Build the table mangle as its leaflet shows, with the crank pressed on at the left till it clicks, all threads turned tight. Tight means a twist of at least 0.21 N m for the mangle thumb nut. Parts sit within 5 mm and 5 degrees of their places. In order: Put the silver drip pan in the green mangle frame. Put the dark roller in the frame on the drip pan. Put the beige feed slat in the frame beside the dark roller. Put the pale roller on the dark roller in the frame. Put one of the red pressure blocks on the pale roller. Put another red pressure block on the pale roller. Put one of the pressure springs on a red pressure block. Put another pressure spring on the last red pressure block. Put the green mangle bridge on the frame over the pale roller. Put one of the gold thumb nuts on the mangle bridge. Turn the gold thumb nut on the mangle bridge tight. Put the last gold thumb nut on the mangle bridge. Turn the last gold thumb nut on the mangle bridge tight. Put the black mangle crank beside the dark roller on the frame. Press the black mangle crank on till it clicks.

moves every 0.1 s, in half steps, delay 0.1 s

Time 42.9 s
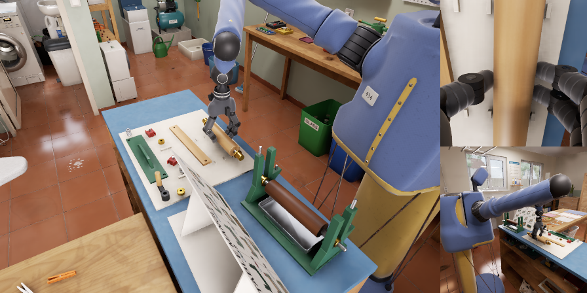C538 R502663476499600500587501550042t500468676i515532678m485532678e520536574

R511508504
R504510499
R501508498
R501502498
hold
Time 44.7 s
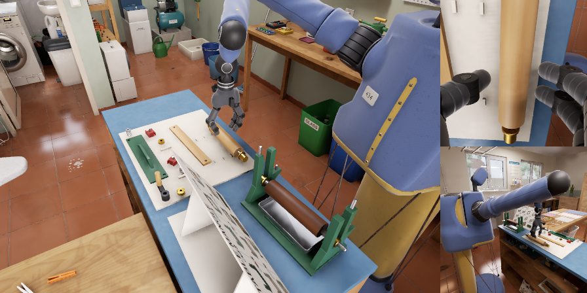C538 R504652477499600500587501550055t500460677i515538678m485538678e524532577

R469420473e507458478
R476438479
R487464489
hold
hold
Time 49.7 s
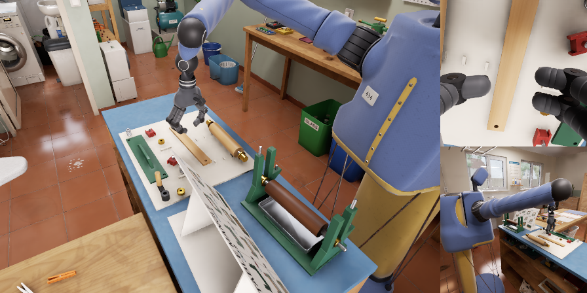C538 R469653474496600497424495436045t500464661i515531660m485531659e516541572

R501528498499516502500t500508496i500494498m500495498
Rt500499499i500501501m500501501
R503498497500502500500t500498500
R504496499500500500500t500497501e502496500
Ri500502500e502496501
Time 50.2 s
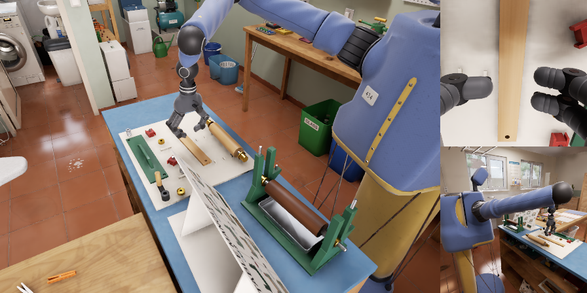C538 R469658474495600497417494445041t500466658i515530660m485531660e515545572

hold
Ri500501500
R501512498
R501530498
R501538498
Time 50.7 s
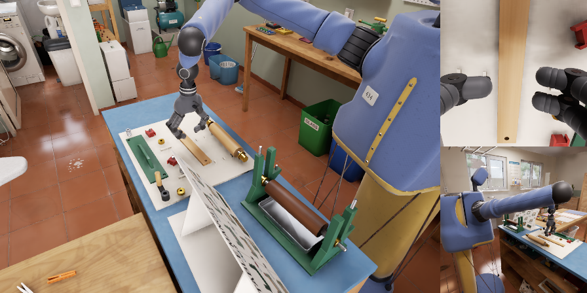C538 R469660474495600497417494444043t500466658i515532660m485531660e515544571

R504532499
R504528499
R504524499500500500500
R503524497
R503524497
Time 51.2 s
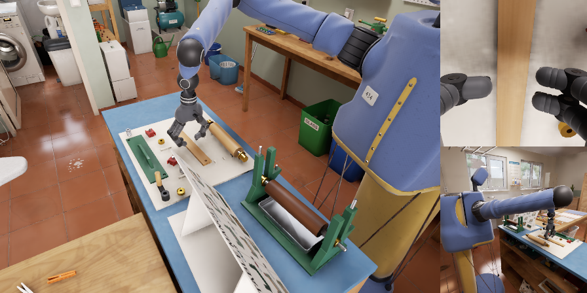C538 R469669474496600497417495445043t500466658i515532660m485531660e513549571

R501522498e495510497
R502516500
R502510500
hold
hold
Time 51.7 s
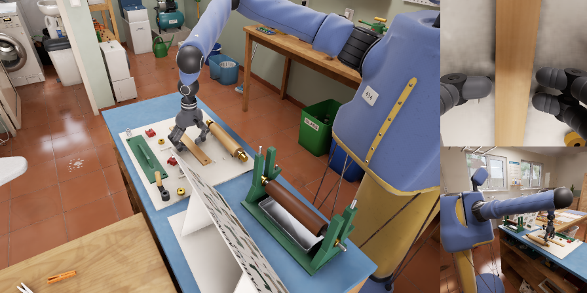C538 R469674474496600497417495445043t500466658i515532660m485531660e512552570

hold
Rt500506500i500495500m500495500
hold
Ri500495500m500495500
Rt500498500i500495500m500499500
R503498497t500500499i500498499m500498499
R503502497t500504498i500496498m500495498
Rt500509497i500495497m500493497
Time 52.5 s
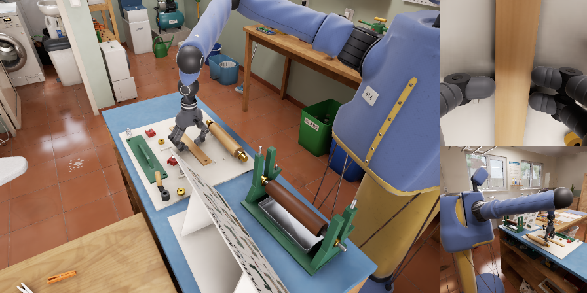C538 R469674474496600497417495445035t500469658i515527660m485528660e512552570

R502502500
R502504500t500509498i500493498m500493498
hold
hold
hold
hold
hold
R501502498
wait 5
R502504500
hold
hold
R501496498
R501488498
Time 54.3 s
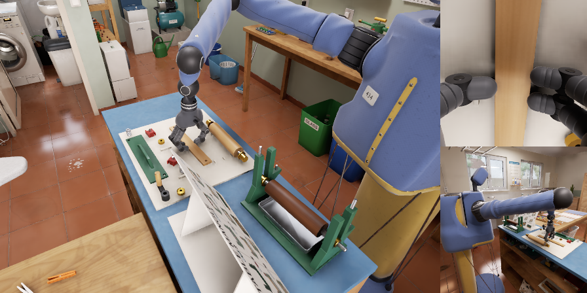C538 R469675474496600497417495445032t500471657i515526659m485526660e511552570

R501482498
R504476499
R504470499t500509496i500492497m500491496
R504464499500498500500
R503446497502490500500e509474502
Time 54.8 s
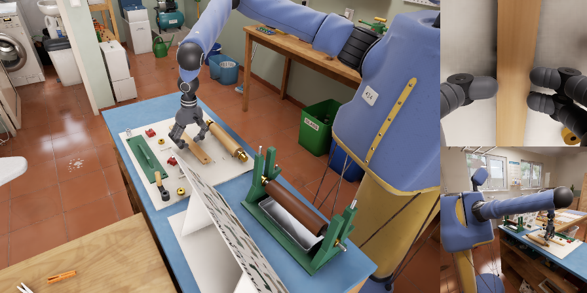C538 R469671474496600497417495445030t500473658i515525660m485525660e512550571

R505428497502480501500e512462499
R512420491504472501500e512458497
R521422485504466499500e510456491
R530430478504462499500e514436480
R537434475504460499500e514432474
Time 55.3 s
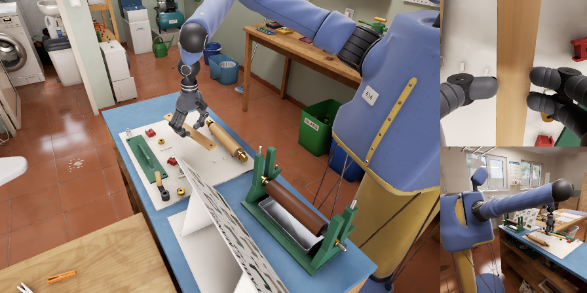C538 R471654472495600497429495429030t500473658i515525660m485525660e516541570

R544438469504460499500e513444478
R547440466504460499500e507458480
R553444463504462499500e505462478
R558448459504462499500e508456473
R562452456504462499500e518436463
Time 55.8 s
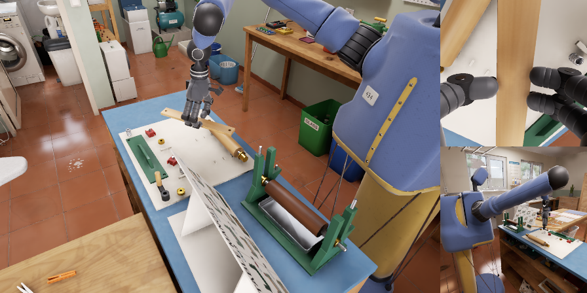C538 R482638464496600499459497409030t500473658i515525660m485525660e519525564

R563452456503460497500e520434462
R563456456503460497500e512450466
R558462459503462497500e508466471
R555466462503462497500e506472474
R553466463501462498500e506472474
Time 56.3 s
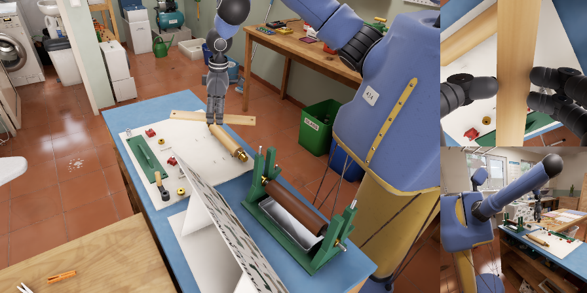C538 R498627453496600501494501400030t500473658i515525660m485525660e523510555

R553464463501462498500
R555464462503460497500
R557464462503460497500
R558464459503462497500
R560462457501462498500e515468468
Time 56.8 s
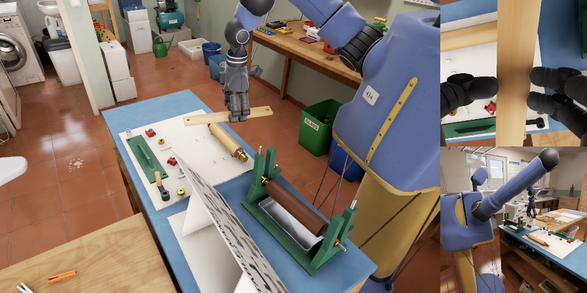C538 R512618444497600502530503405030t500473658i515525660m485525660e525501546

R563462454501462498500e516464463
R563462454501462498500e514468464
R562466456503462497500e512472462
R562470458503460495500e512476462
R560474459503460495500e510476465
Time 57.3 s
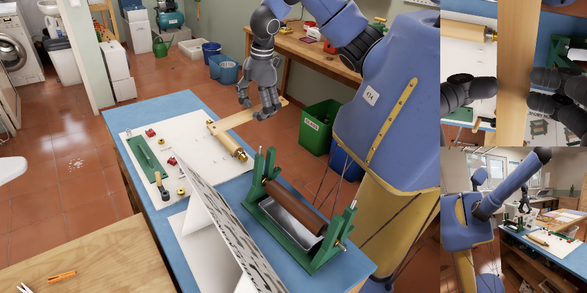C538 R526610434497600503558504419030t500473658i515525660m485525660e529491535

R556478460501462496500e508478465
R554482460501462496500e508480465
R554484460501462496500
R555486462501462498500
R551490465501462498500e495496462
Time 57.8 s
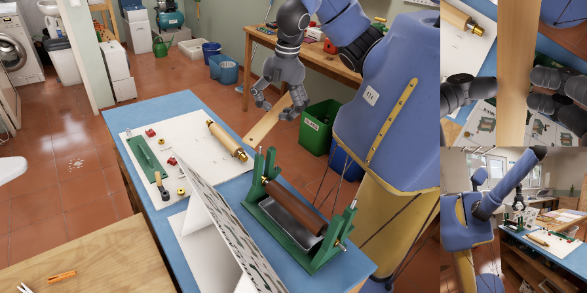C538 R542604422498600505585504448030t500473658i515525660m485525660e533484523

R549494464501460496500e487506462
R547500466503460495500
R547504466503462495500
R547506466501462496500
R548510468501462496500
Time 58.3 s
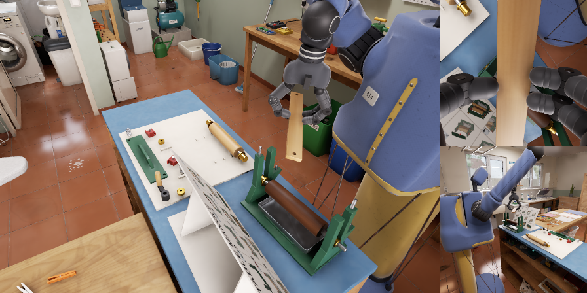C538 R555603413499600506598502482030t500473658i515525660m485525660e532482511

R549518466501462496500e498500449
R554528460501462496500e497502437
R551538457501460496500e491508430
R543544457501460496500e487516429
R533550459501462496500e484522432
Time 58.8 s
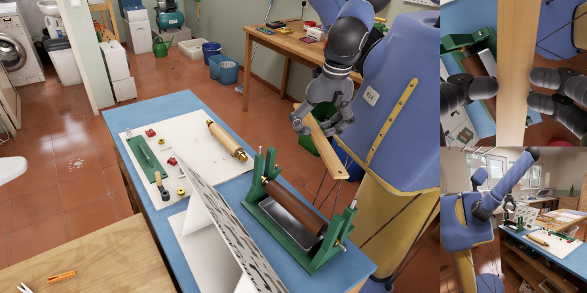C538 R567610404500600508599499517030t500473658i515525660m485525660e532482494

R522558464501462496500e480528435
R507568468501462496500e473534439
R494576468499464496500e471542441
R485574473499474496500e470544452
R480570478500486498500e470544460
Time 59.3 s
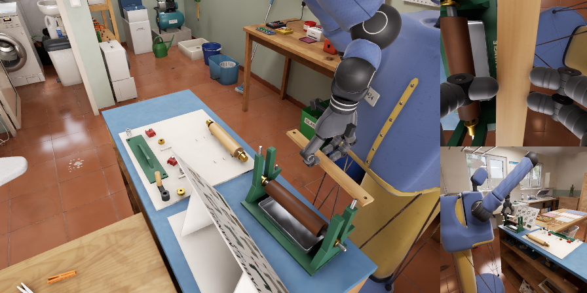C538 R571627395501600509587495550030t500473658i515525660m485525660e528489475

R479562482e472542468
R482552486e475536475
R489528490
R499508496
hold
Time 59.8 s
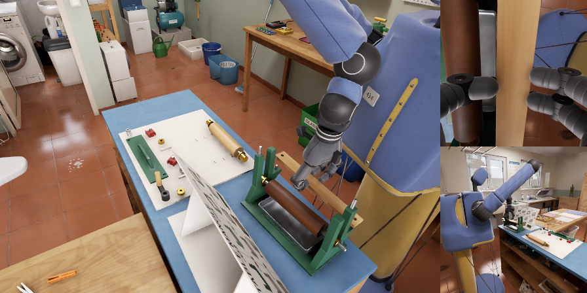C538 R566642390501600509583494555030t500473658i515525660m485525660e522498466

hold
R501498498
R499500494
R498504492
R498504490
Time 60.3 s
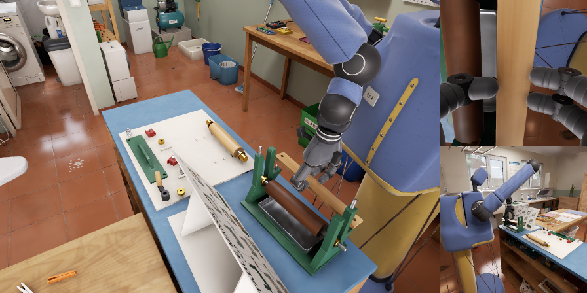C538 R566642390501600509583494555030t500473658i515525660m485525660e522499465

R500506492
R503508495
R503510497
R502510500
R502510500
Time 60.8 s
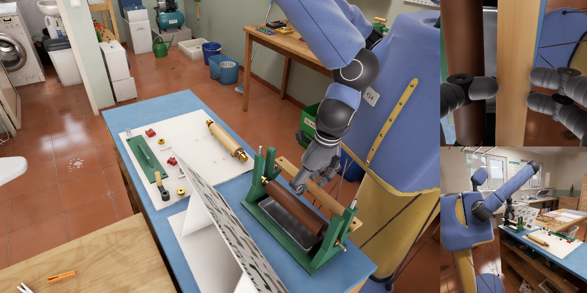C538 R565645389501600509583494555030t500472658i515525660m485525660e521500464

R502510500t500509496m500492498
R502498500
R504496499
Ri500498500m500488495
hold
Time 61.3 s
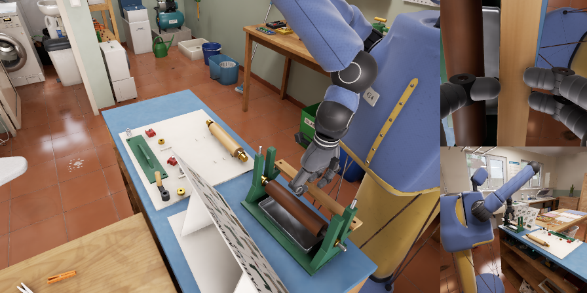C538 R565646389501600509583494555025t500475657i515519657m485527661e521501463

hold
Rt500508497i500498500m500486495
hold
R501502498
R501506498
R502498500
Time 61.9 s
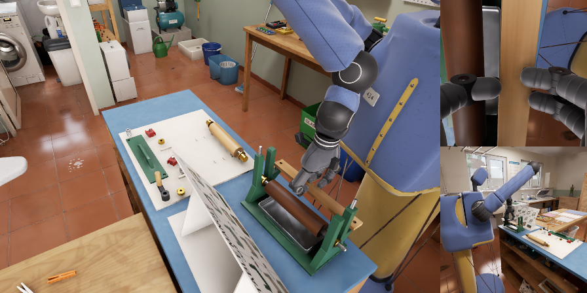C538 R565646389501600509583494555023t500476657i515516657m485528662e521501463

hold
Rm500485493
hold
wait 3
R504496499
R502494500
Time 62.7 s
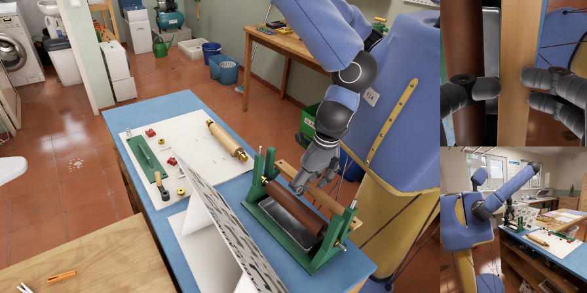C538 R565646389501600509583494555023t500476658i515516657m485527662e521501463

R499494502
R497496505
R497500505
R500504500
R502508500
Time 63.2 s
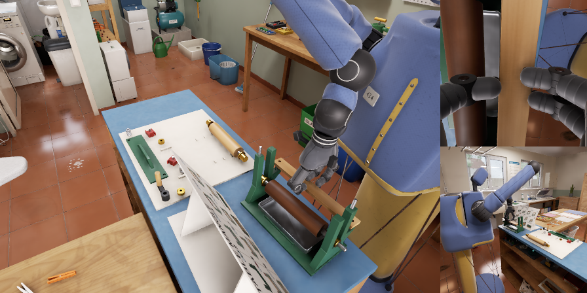C538 R564645390501600509583494555023t500476658i515516657m485527662e521501465

R502508500
R502508500t500507497m500485492
R503508497
hold
R502498500
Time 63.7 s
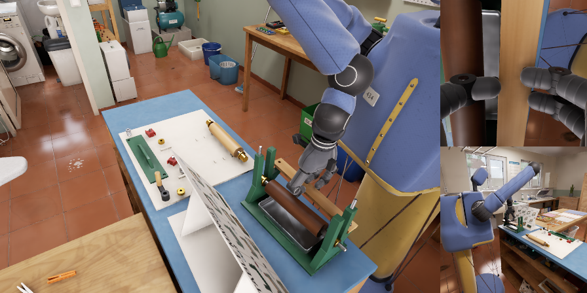C538 R564648390501600509583494555024t500475658i515516657m485527661e520503463

R502498500
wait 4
Rt500507497m500487494
Rt500503499m500494498
Rt500499500m500501500
Rt500498500i500502500m500502500
Rt500497500i500504500m500504500
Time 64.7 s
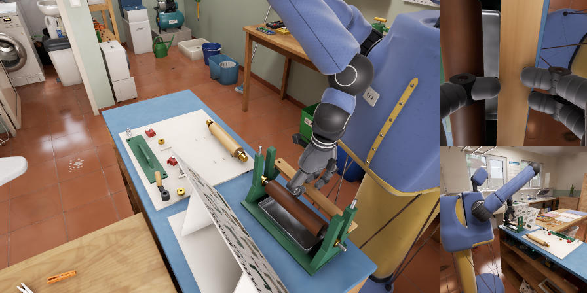C538 R564648390501600509583494555024t500475659i515516657m485527661e520503464

Rt500495500i500505500m500505500
Rt500491501i500513502m500508501
Rt500493500i500513502m500504499
Rt500496500m500501499
Ri500506501
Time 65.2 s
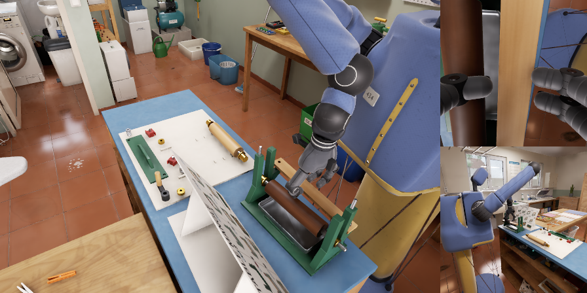C538 R564648390501600509583494555043t500466659i515529659m485534661e520503464

Ri500503501m500499499
hold
R503496497
hold
R502496500
R502490500
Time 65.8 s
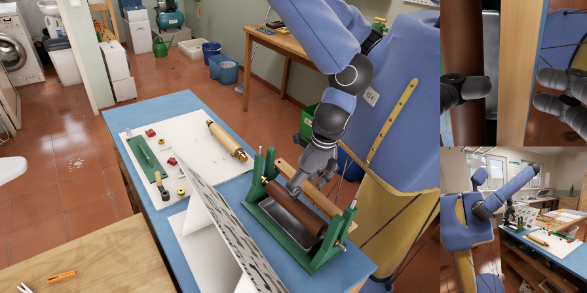C538 R564647390501600509583494555045t500465659i515533660m485533660e520503464

R502478500
R504454499498500500500
R504430499496500499500
R502410500494500499500e522454565
R502400501490500500500e526448576
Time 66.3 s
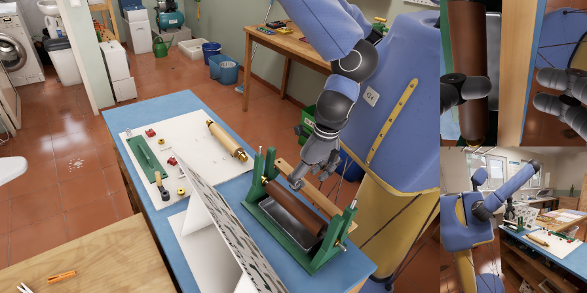C538 R564639390501600507583495555045t500465659i515533660m485533660e522498470

R504406499490500502500e525456570
R504426499492500502500e517470555
R501456498e510486533
Re501496514
R501498498
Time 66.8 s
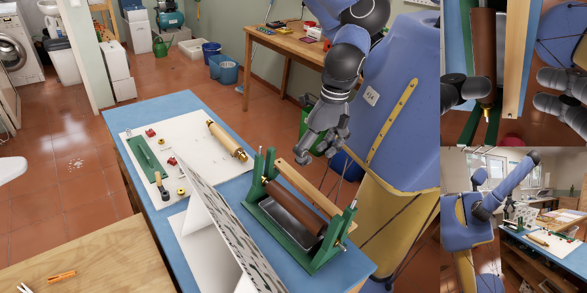C538 R564618390500600499583501555045t500465659i515533660m485533660e528487485

hold
hold
hold
hold
hold
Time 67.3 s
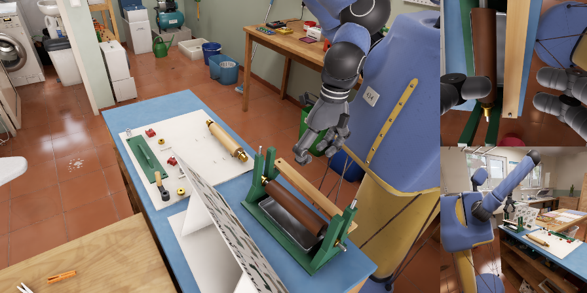C538 R564618390500600500583500555045t500465659i515533660m485533660e528487485

hold
Rt500499501i500501501m500501501
Rt500491509i500507507m500510509
Rt500472518i500529518m500529518
Rt500457517i500544518m500543517
Rt500458509i500546509m500545508
Rt500475502i500529501
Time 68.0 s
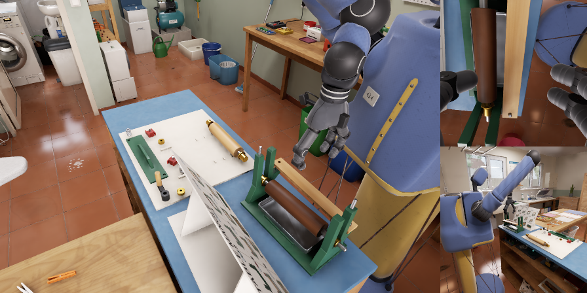C538 R564618390500600500583500555099t500439676i515560677m485561678e528487485

Rt500485498i500514499
Rm500504499
Ri500501500m500501500
R502490500t500505499i500494500m500494500
R500466502500502500500t500512500i500488500m500488500
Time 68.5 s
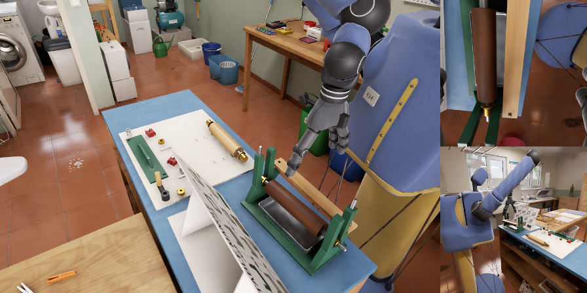C538 R564618390500600500583500555152t500409677i515591678m485590678e528487485

R493444514t500512500i500489500m500488500
R478434538t500510499i500490499m500489499e517476578
R462442563t500507500i500490500m500489500e516480601
R448468582500502500500t500506500i500489500m500489500e504498610
R441494590t500505500i500489500m500488500e495514606
